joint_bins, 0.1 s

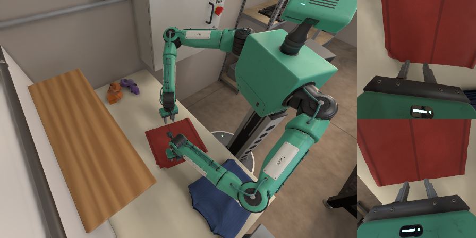R joints 80 40 -114 105 74 -60 -24, 513 -180 854, 0 6 -100, 100 7 0, 42. L joints 62 28 -88 92 65 -76 -26, 562 77 848, 1 -7 -100, -100 3 -2, 37. Torso joints 742. Base. Camera 726 430 1776, -24 -53 -81, -94 35 5

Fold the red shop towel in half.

128 128 128 128 128 128 128 98 125 130 128 137 124 127 140 97 128 128 128 128
